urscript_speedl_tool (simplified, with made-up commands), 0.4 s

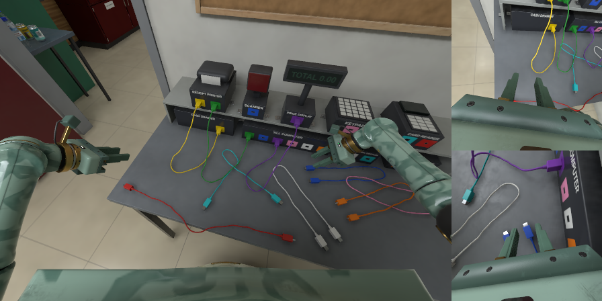R 353 566 376, -51 86 8, 16 0 99, 35. L -324 432 311, 37 72 58, 84 0 -54, 34. Base. Head 0 53. Camera 629, 0 80 60, 100 0 0

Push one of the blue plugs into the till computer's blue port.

right: speedl(in_tool([-0.003, 0.000, 0.003, 0.00, 0.00, 0.00]), a=5)
right: rq_move(175)
left: speedl(in_tool([0.000, 0.000, 0.000, 0.00, 0.00, 0.00]), a=5)
left: rq_move(176)
set_base([0.000, 0.000, 0.000])
set_head([0.00, 0.00])
